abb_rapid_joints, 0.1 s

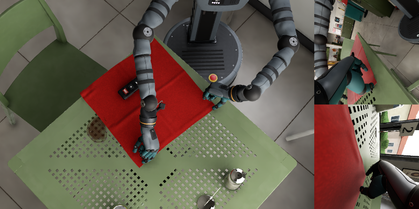R joints 94 36 -119 47 79 -22 -23, 701 -357 767, 43 -58 -70, 79 61 -2, 23, tips 15 21 125, 14 75 126, 7 44 74, -10 40 66, -21 39 60. L joints 79 12 -76 58 117 -75 -112, 492 -71 768, 30 -40 -87, 79 61 -1, 26, tips 15 -18 125, 15 -74 125, 7 -43 74, -10 -40 66, -21 -39 59. Torso joints 537. Camera 1123 -352 2541, -33 4 -94, 4 100 2
T_ROB_R: MoveAbsJ [94.2,35.6,-119.2,46.8,79.4,-21.5,-22.5], vmax, fine, tool0;
T_ROB_R: g_MoveTo 23.0;
T_ROB_R: Set_thumb [14.9,21.4,124.7];
T_ROB_R: Set_index [13.8,75.3,125.6];
T_ROB_R: Set_middle [6.6,43.5,74.0];
T_ROB_R: Set_ring [-9.8,39.9,65.9];
T_ROB_R: Set_little [-21.4,39.1,59.7];
T_ROB_L: MoveAbsJ [79.2,12.4,-75.8,58.4,117.4,-75.4,-112.5], vmax, fine, tool0;
T_ROB_L: g_MoveTo 25.6;
T_ROB_L: Set_thumb [15.3,-18.0,124.7];
T_ROB_L: Set_index [15.0,-73.7,125.4];
T_ROB_L: Set_middle [6.5,-43.5,74.1];
T_ROB_L: Set_ring [-10.3,-40.0,66.3];
T_ROB_L: Set_little [-21.1,-38.8,59.4];
Set_torso [537.2];

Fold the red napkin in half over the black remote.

T_ROB_R: MoveAbsJ [95.0,36.4,-119.2,48.0,79.0,-22.0,-22.2], vmax, fine, tool0;
T_ROB_R: g_MoveTo 45.2;
T_ROB_R: Set_thumb [14.9,2.9,124.7];
T_ROB_R: Set_index [14.9,90.7,125.5];
T_ROB_R: Set_middle [6.5,43.5,73.8];
T_ROB_R: Set_ring [-9.9,40.1,65.6];
T_ROB_R: Set_little [-21.0,39.3,59.5];
T_ROB_L: MoveAbsJ [79.5,12.6,-75.6,59.2,117.4,-75.4,-111.6], vmax, fine, tool0;
T_ROB_L: g_MoveTo 48.2;
T_ROB_L: Set_thumb [15.3,-1.0,124.1];
T_ROB_L: Set_index [15.0,-91.8,125.4];
T_ROB_L: Set_middle [6.5,-43.4,74.1];
T_ROB_L: Set_ring [-9.5,-40.4,65.5];
T_ROB_L: Set_little [-20.7,-38.8,59.5];
